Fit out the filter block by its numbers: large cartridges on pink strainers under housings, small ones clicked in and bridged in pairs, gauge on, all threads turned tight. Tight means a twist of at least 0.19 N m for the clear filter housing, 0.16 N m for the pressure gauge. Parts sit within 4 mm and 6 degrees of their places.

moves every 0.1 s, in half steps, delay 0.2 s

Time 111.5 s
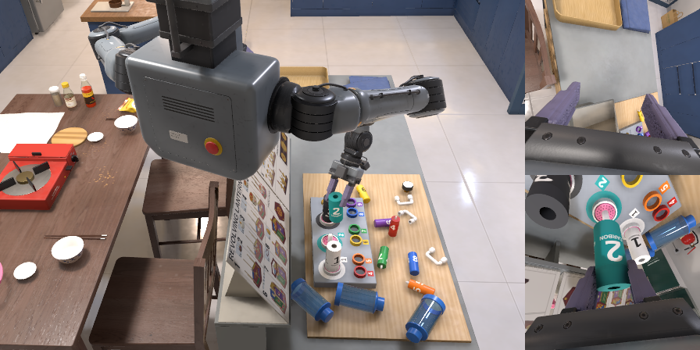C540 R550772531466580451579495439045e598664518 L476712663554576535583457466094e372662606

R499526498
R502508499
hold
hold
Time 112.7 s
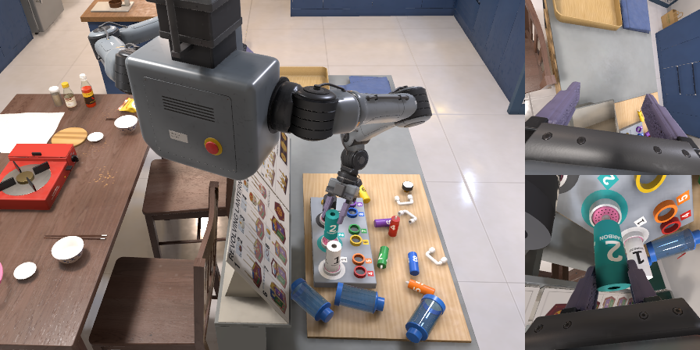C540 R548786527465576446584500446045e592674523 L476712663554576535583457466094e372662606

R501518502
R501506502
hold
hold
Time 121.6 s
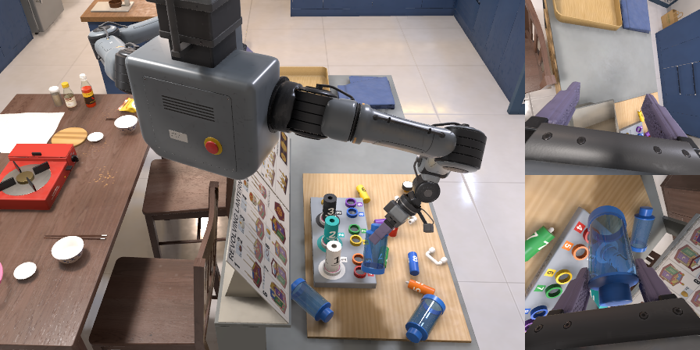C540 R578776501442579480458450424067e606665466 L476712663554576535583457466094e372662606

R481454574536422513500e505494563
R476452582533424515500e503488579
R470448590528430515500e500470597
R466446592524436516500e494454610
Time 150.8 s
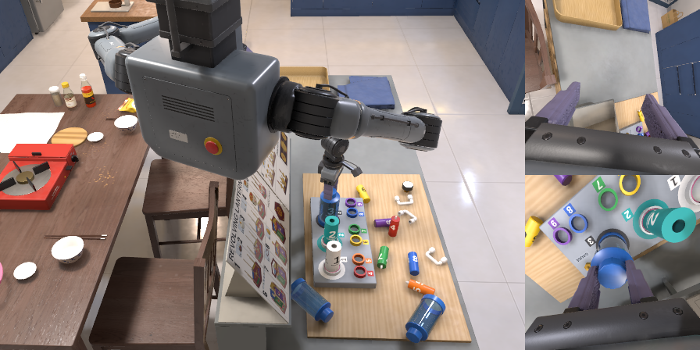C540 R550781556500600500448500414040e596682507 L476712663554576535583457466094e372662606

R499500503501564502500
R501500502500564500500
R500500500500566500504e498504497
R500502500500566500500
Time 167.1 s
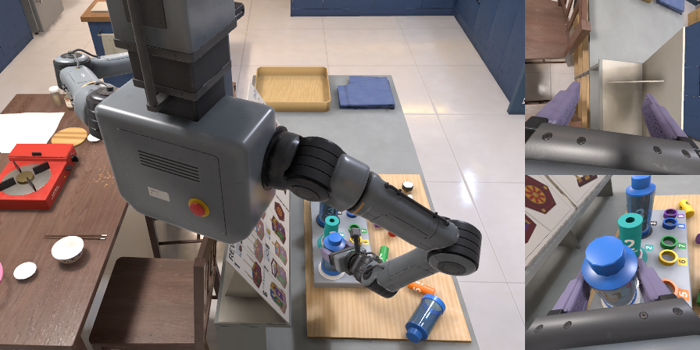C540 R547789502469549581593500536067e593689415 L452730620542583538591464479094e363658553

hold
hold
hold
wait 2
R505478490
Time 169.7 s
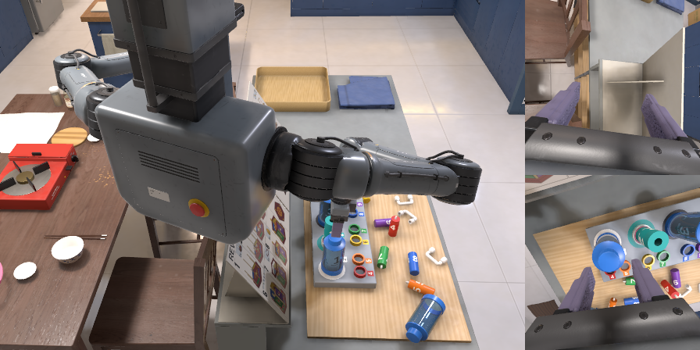C540 R548766502498600505508496600057e599673449 L452730620542583538591464479094e363658553

hold
R499502498
hold
hold
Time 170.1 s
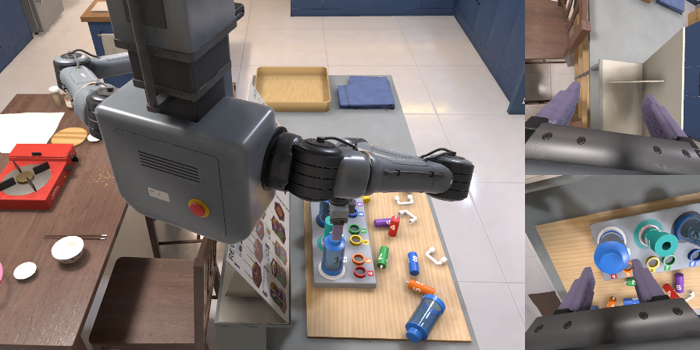C540 R548769501500600500504500600057e597675454 L452730620542583538591464479094e363658553

hold
R501522497498500501500
R501542497
R498546497
R499538498500500500478
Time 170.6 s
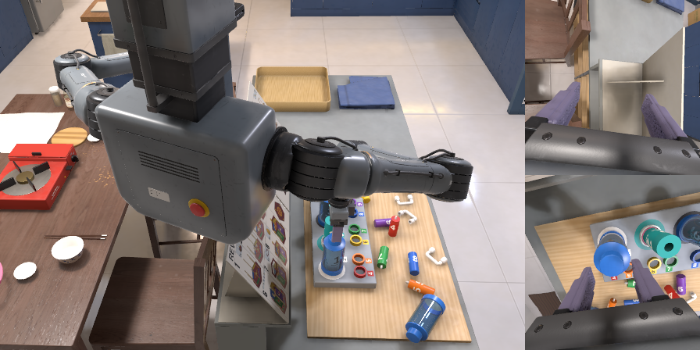C540 R548773501500600499504501600057e597676454 L452730620542583538591464479094e363658552

R500524500
hold
hold
R500500500
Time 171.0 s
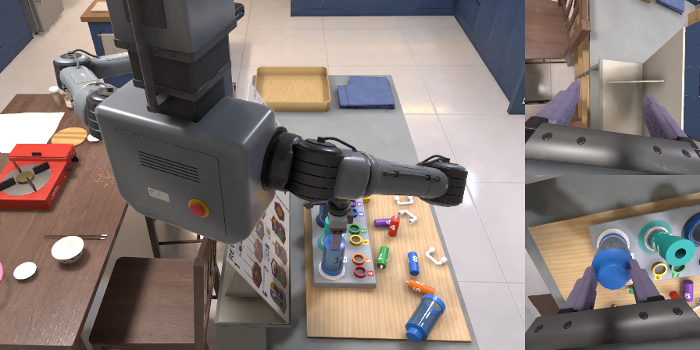C540 R548779501500600499504501600043e595680454 L452730620542583538591464479094e363658553

hold
R500500500500500500494
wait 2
R500502500500532500500
R500502500500568500500
R500502500500588500500
R500502500499598498500
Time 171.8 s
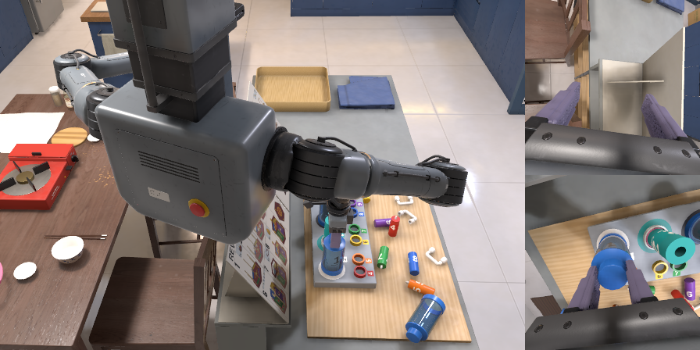C540 R548779501500600499513501599041e595680454 L452730620542583538591464479094e363658552

R499502498499604498500e497510495
R499502498500604500500
R499502498500604500500
R499502498499604498500
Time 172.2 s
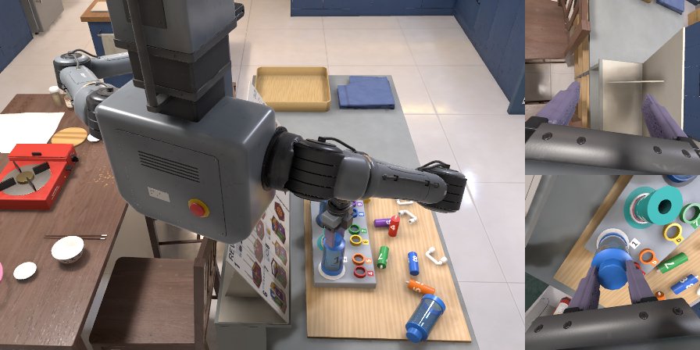C540 R548780501500600499575501566041e595683452 L452730620542583538591464479094e363658552

R499502498499602498500
R498502497499602498500
R498502497499604498500
R498502497499604498500
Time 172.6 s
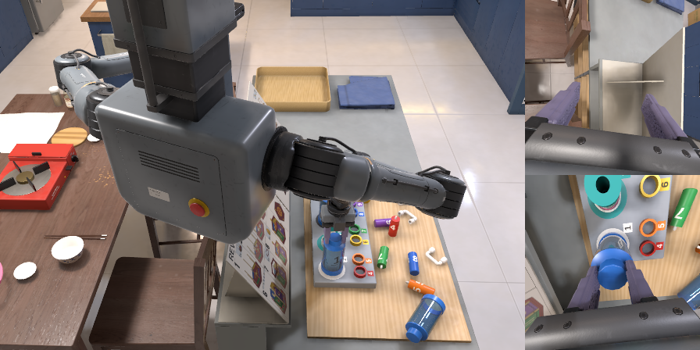C540 R548780501499600499600501493041e594685450 L452730620542583538591464479094e363658553

R496502498499602498500e497506502
R496502498499602498500e500494512
R496502498497604499500
R496502498497604499500
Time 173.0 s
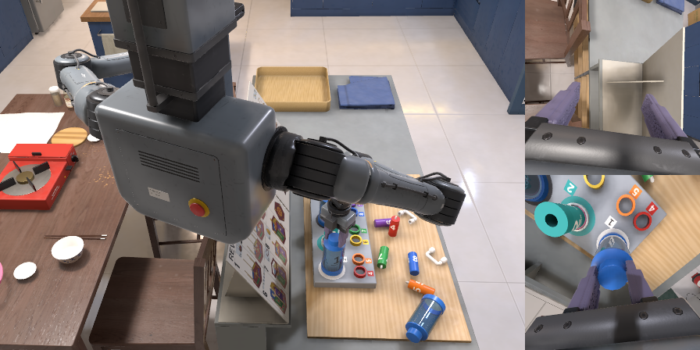C540 R548780501499600500566501425041e593687448 L452730620542583538591464479094e363658553

R496502498497602499500e496498509
R494502499497602499500
R496502500497604499500e497504507
R496500500498604501500e502494511
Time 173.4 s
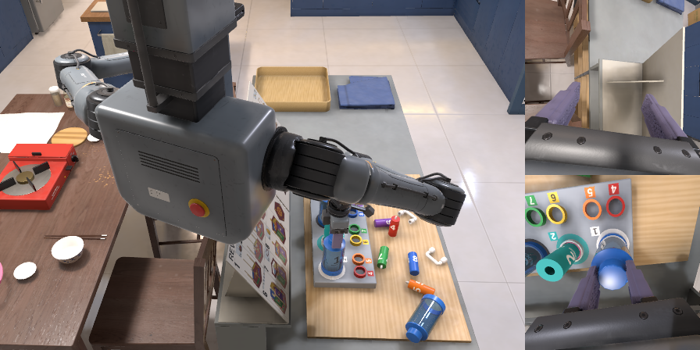C540 R548780501500600501493501400041e594687448 L452730620542583538591464479094e363658552

R496500500498604501500
R496500500498604501500
R497500502499602503500e499502498
R497500502501602502500e503492505
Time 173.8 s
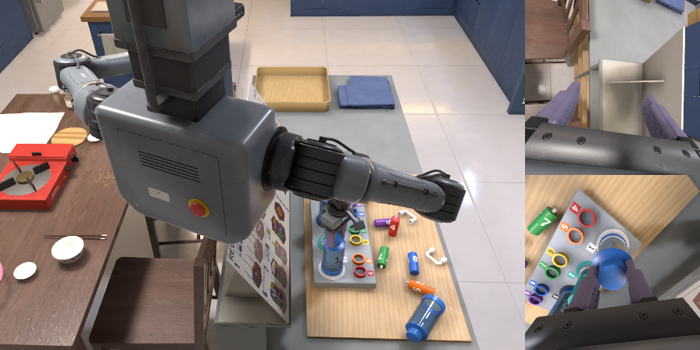C540 R548780500501600500424501435041e593687449 L452730620542583538591464479094e363658553

R497500502501604502500
R497500502501602502500
R498500501501594502500
R498500501500578500500e498504494
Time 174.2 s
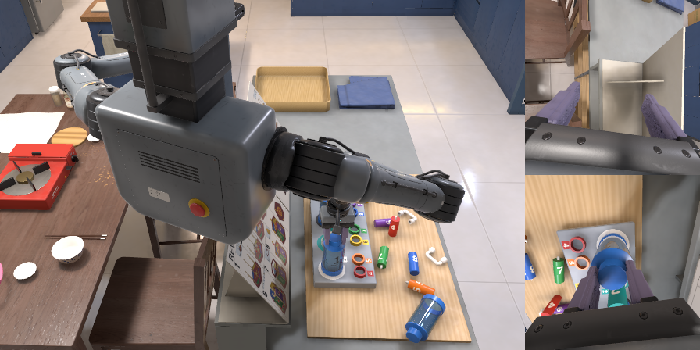C540 R548780500501600499400501507041e593687449 L452730620542583538591464479094e363658553

R498500501500546500500
hold
hold
hold
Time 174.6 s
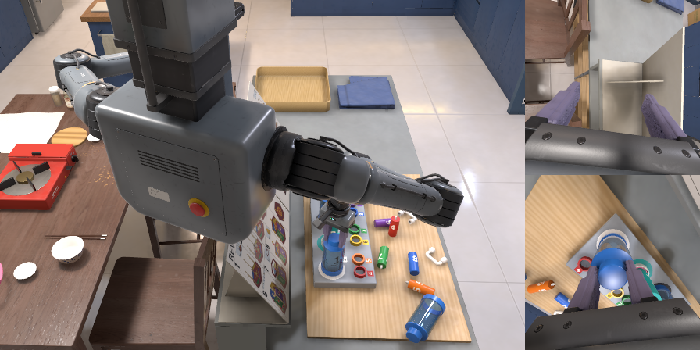C540 R548780500500600499419501558041e592689448 L452730620542583538591464479094e363658552

R498500501500500500510
hold
hold
hold
R503500501500482500500
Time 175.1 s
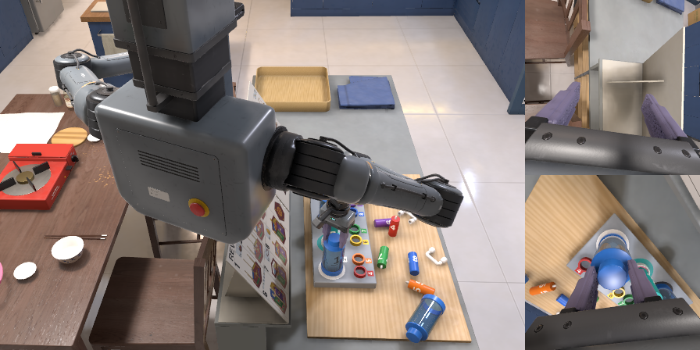C540 R547780501500600499420500559051e592689448 L452730620542583538591464479094e363658553

R503500501500450500500
R500500500500424500500
R499500498501408502500
R500500500501400502500
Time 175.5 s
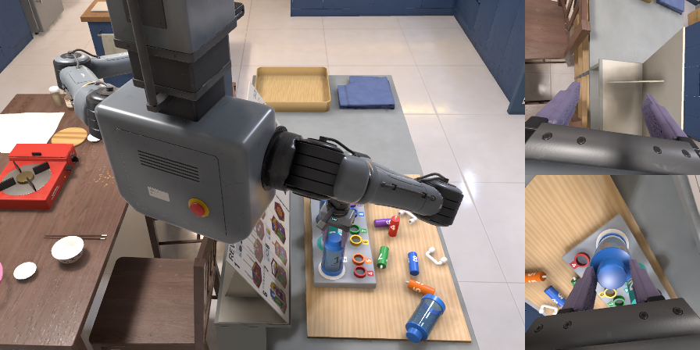C540 R548780501500600499407500537051e593689448 L452730620542583538591464479094e363658553

R502500499500396500500e507482512
R500500500500396500500
R500500500500396500500
R500500500500396500500
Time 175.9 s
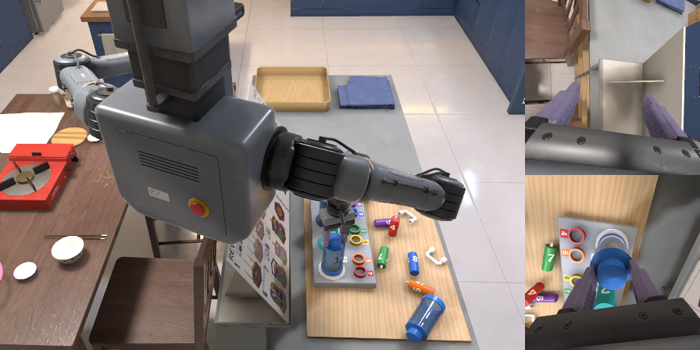C540 R548780501500600499407500463051e594686450 L452730620542583538591464479094e363658553

R500500500500396500500
R500500500500398500500
R500500500501398502500e505482511
R500500500498396501500
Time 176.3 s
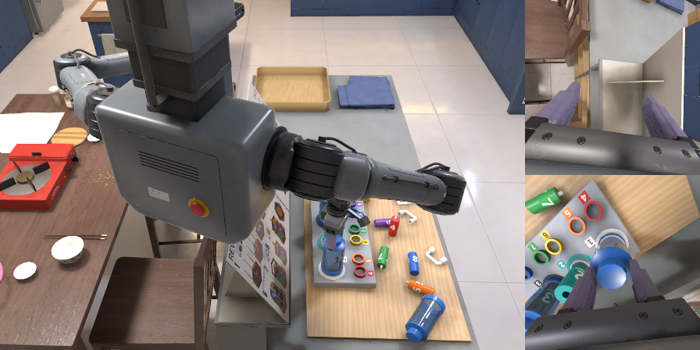C540 R548780500500600499461500408051e594683451 L452730620542583538591464479094e363658552

R501498502500396500500
R498500501501398502500
R502500499500396500500
R502500499500396500500
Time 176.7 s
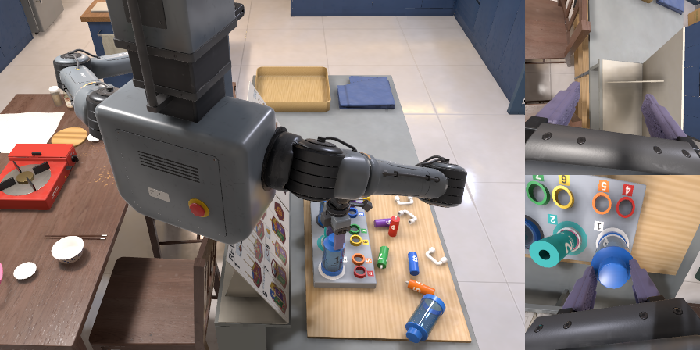C540 R547780501500600500537500407051e595680454 L452730620542583538591464479094e363658552

R498500501500396500500e501484513
R500500500500396500500
R500500500501398502500
R500500500499396503500
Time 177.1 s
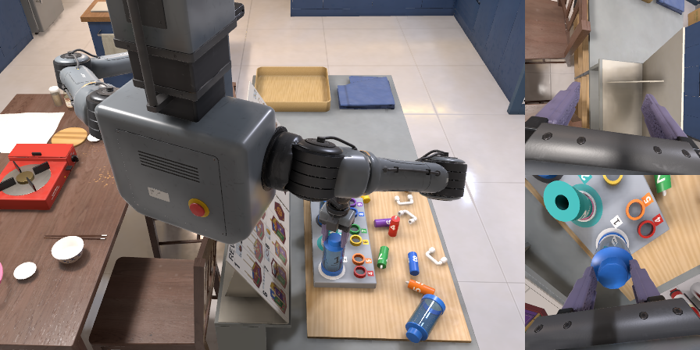C540 R548780501500600499592499461051e596677456 L452730620542583538591464479094e363658553

R500500500500396500500e501482516
R499498503500398500500
R499500498500396500500
R499500498500402500485
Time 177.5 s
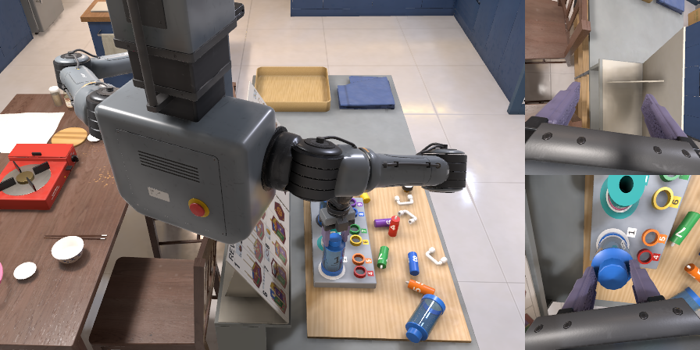C540 R548780501500600500593500537051e596674459 L452730620542583538591464479094e363658552

R500500500500412500500
R500500500498456501500
R500500500500520500500
R500500500500570500500e502506492
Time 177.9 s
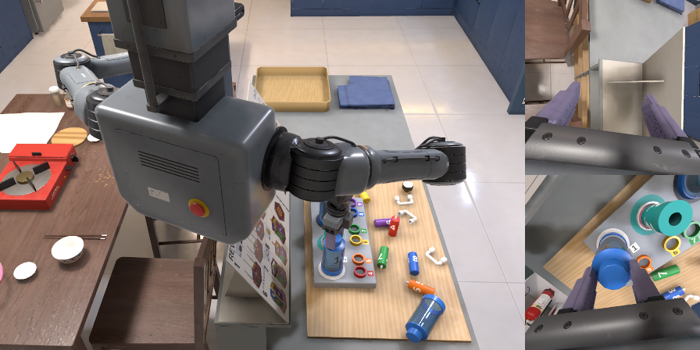C540 R547780501500600499549500587051e596671461 L452730620542583538591464479094e363658553

R499500498500594500500
R499500498500602500500
R499500498500604500494
R499500498500604500500
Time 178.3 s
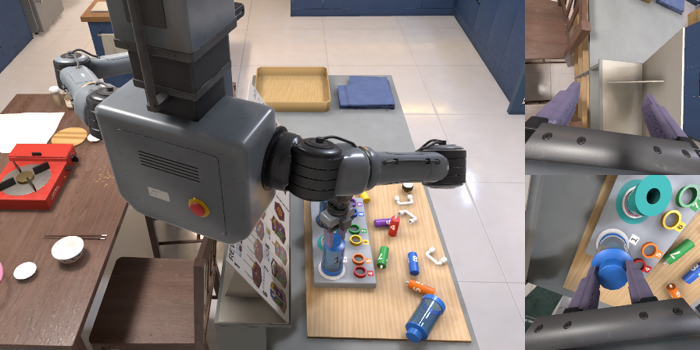C540 R548780501500600499586500550041e596672460 L452730620542583538591464479094e363658552

R499500498500604500500
R498500497499604498500e499512491
R498500497499604498500
R498500497499604498500
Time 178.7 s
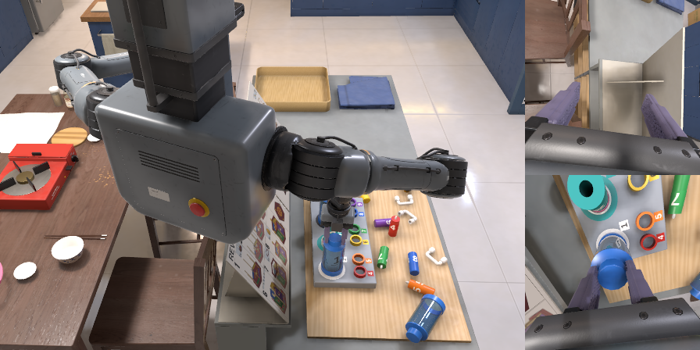C540 R548780501500600500597500474040e596676457 L452730620542583538591464479094e363658553

R496500498499604498500
R496500498497604499500e497512495
R496500498498604501500
R496500498498604501500
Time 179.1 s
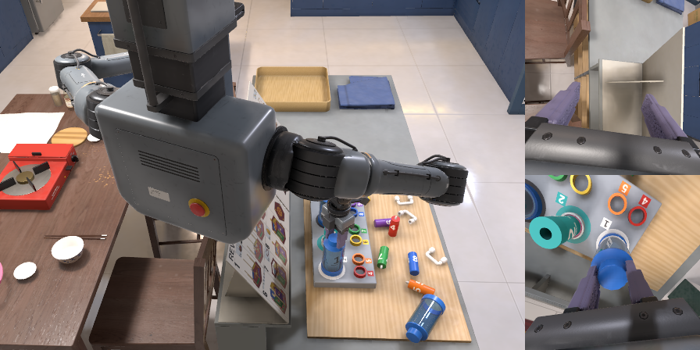C540 R548780501500600500550500414040e595679454 L452730620542583538591464479094e363658553

R494500499498604501500
R496500500498604501500
R496500500498604501500e496510498
R496500500498604501500
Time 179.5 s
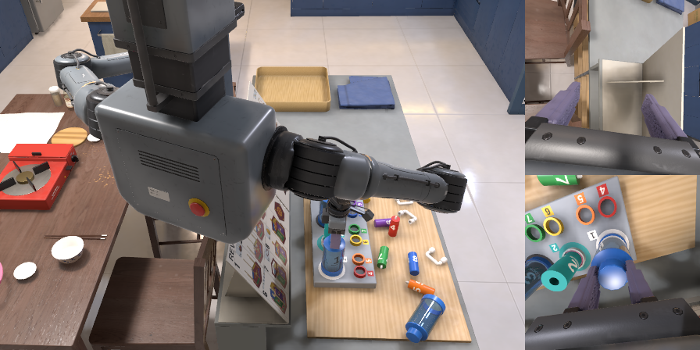C540 R548780501500600500474500403040e595682452 L452730620542583538591464479094e363658553

R496500500498604501500
R496500500500606500500
R497500502500604500500
R497500502500604500500e497510495
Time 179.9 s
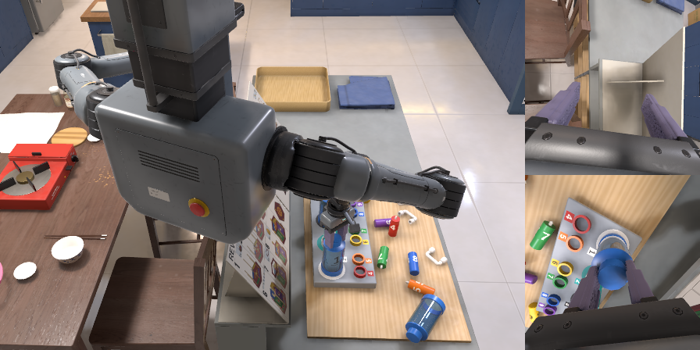C540 R548781500501600499413500450040e594685450 L452730620542583538591464479094e363658553

R497500502500604500500
R498500501500598500500
R498500501500588500500
R499500503500564500500
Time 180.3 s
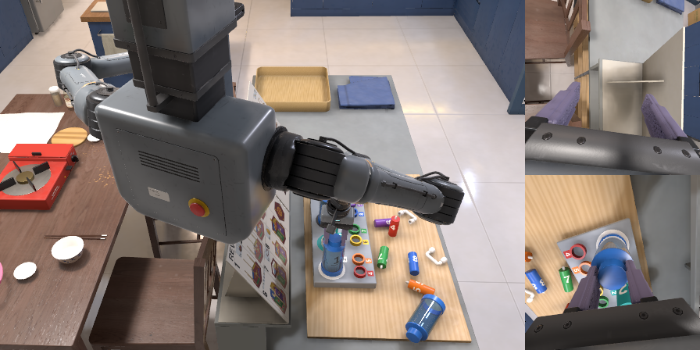C540 R548781500500600499403500525040e593688449 L452730620542583538591464479094e363658553

R499500503500530500500
hold
hold
R498500501502500499510
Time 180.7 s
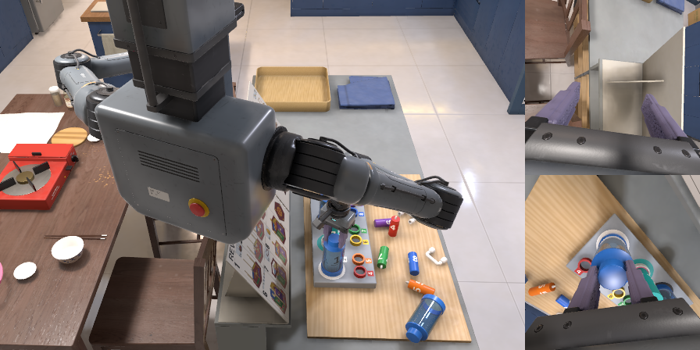C540 R548781500500600499420500560040e592690447 L452730620542583538591464479094e363658552

hold
R499500503500498500500
hold
R500500500
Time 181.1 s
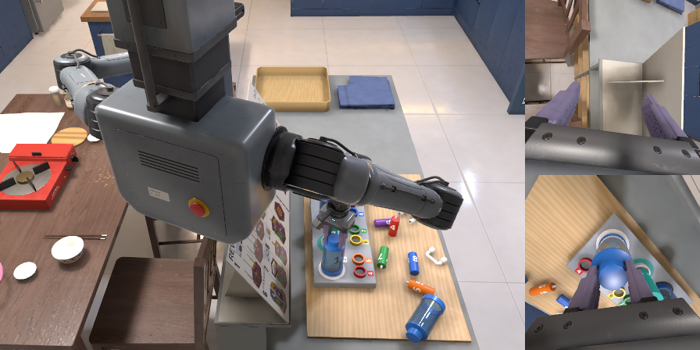C540 R548781500500600500420500560042e592690447 L452730620542583538591464479094e363658553

hold
R502500499500496500500
R500500500500468500500
R500500500500436500500e505488508
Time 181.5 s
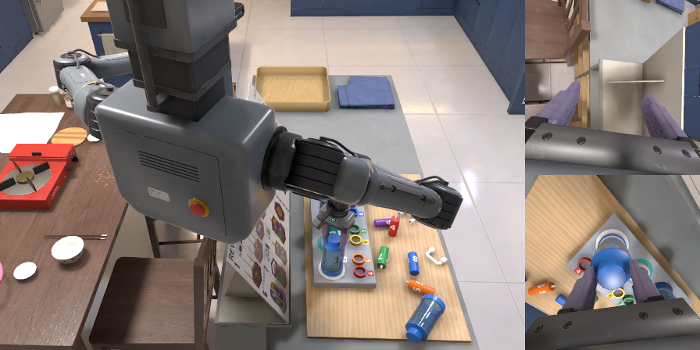C540 R547781501500600500419500559050e592690447 L452730620542583538591464479094e363658553

R500500500500414500500
R502500499500402500500
R499500498500396500500
R500500500500396500500
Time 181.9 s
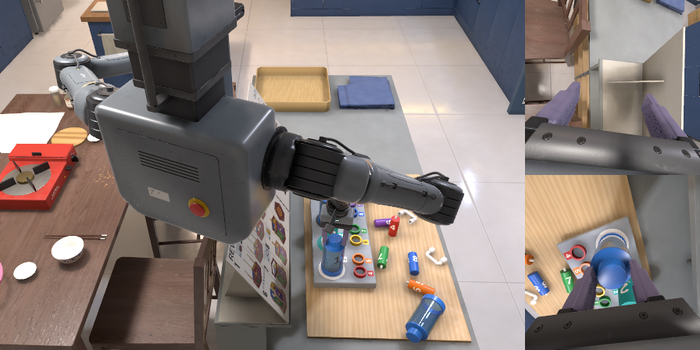C540 R548781501500600500401500511050e593688449 L452730620542583538591464479094e363658553

R500500500498396501500e505486511
R500500500498396501500
R499500503501398502500
R500500500501398502500
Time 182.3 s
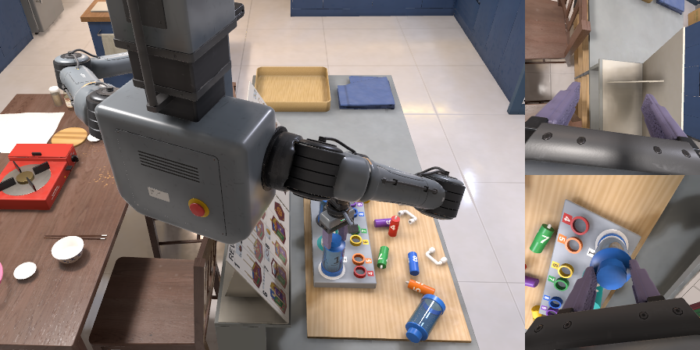C540 R548781501500600499422500437050e594686450 L452730620542583538591464479094e363658553

R502498499500396500500e505482511
R500500500500396500500
R498500501500396500500
R499500498500396500500
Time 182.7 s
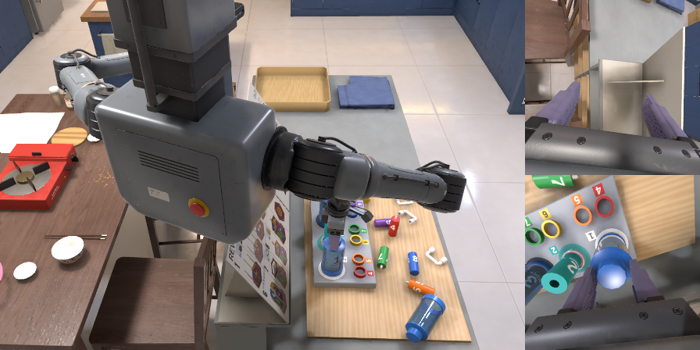C540 R548781501500600499489499401050e595682452 L452730620542583538591464479094e363658553

R500500500501396502500e505482511
R501500502501398502500
R501500502500398500500
R499500498500396500500
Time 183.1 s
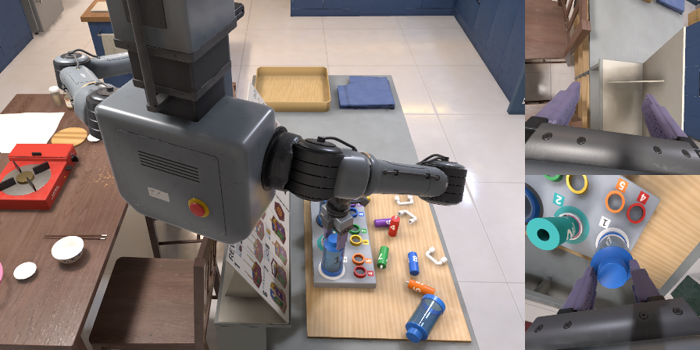C540 R548781501500600500563500422050e595679455 L452730620542583538591464479094e363658553

R500500500500396500500
R502500499500396500500
R500498500500396500500e501480516
R500500500498396501500
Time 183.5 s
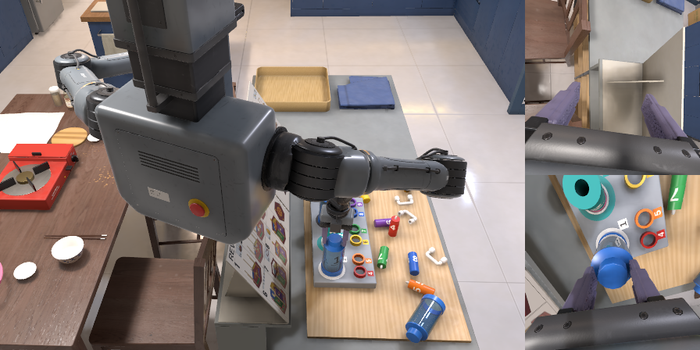C540 R548781501500600500599500489050e596677457 L452730620542583538591464479094e363658553

R499500503498398501500
R500500500501400502485
R499500498501408502500
R502500499500428500500
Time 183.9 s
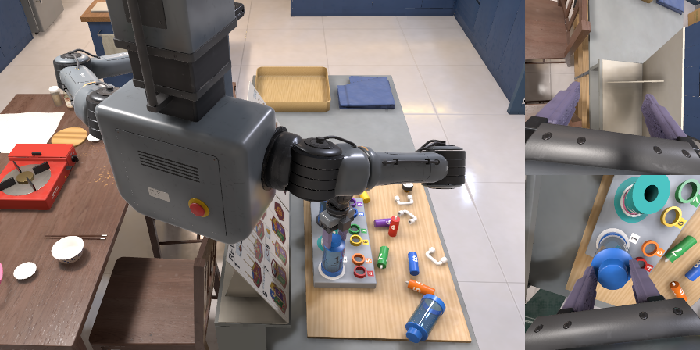C540 R547781501500600499578500562050e596673460 L452730620542583538591464479094e363658552

R498500501500486500500
R499500498500548500500
R497500499500584500500e500508493
R497500499500600500494
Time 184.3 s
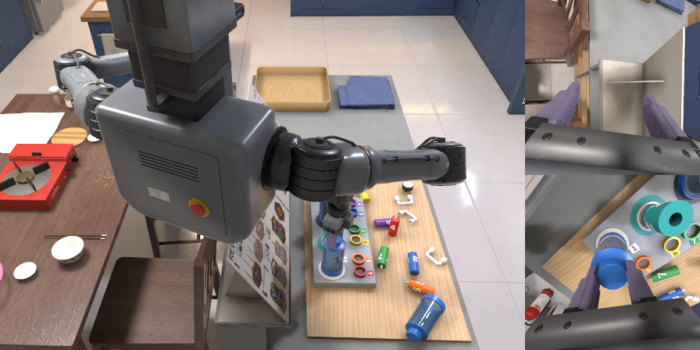C540 R548781501500600500557500583040e596671461 L452730620542583538591464479094e363658553

R497500499500604500500
R499500498500606500500
R499500498500606500500
R497500499500606500500
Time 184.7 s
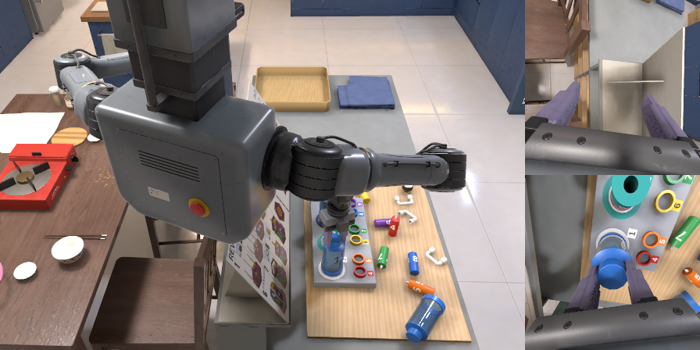C540 R548781501500600500597500524040e596674459 L452730620542583538591464479094e363658553

R497500499500606500500e498510494
R497500499499606498500
R497500499499606498500
R497500499499606498500
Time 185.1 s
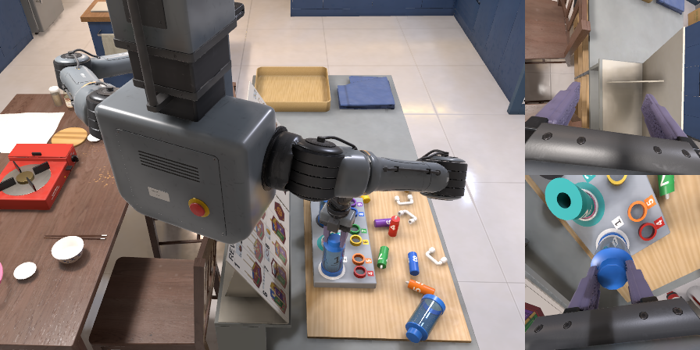C540 R548781501500600500585500448040e596677456 L452730620542583538591464479094e363658553

R497500499499606498500
R497500499499606498500
R497500499497606499500
R497500499498606501500e497510495
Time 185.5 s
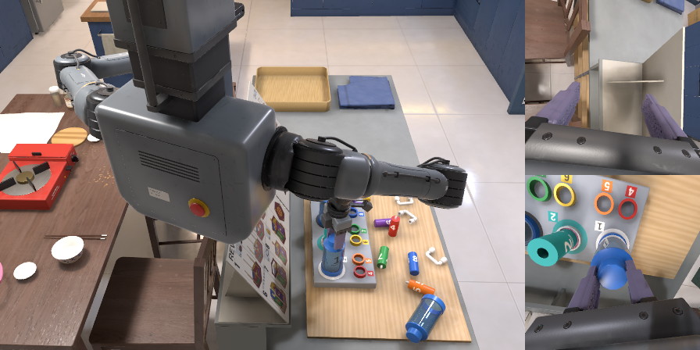C540 R548781501500600500523500403040e595681453 L452730620542583538591464479094e363658553

R497500499498606501500
R497500499498606501500
R497500499498604501500
R497500499498604501500
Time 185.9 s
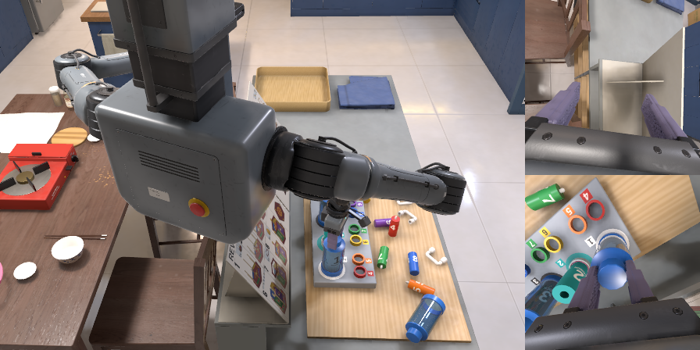C540 R548781501500600500447500415040e594683451 L452730620542583538591464479094e363658552

R497500499500604500500
R497500499500604500500e497510495
R498500501500604500500
R498500501500602500500
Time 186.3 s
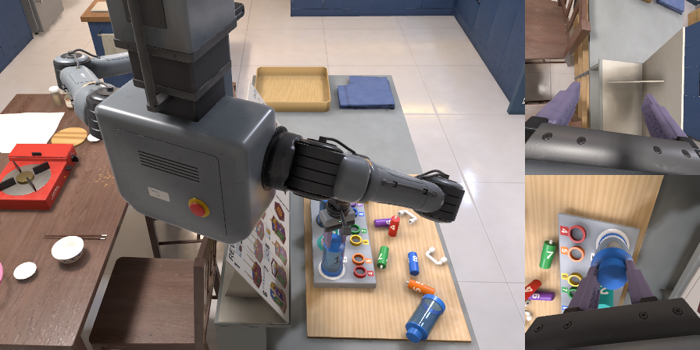C540 R548781501500600500403500477040e593687449 L452730620542583538591464479094e363658552

R498500501500594500500
R497500499500578500500
R497500499500548500500
hold
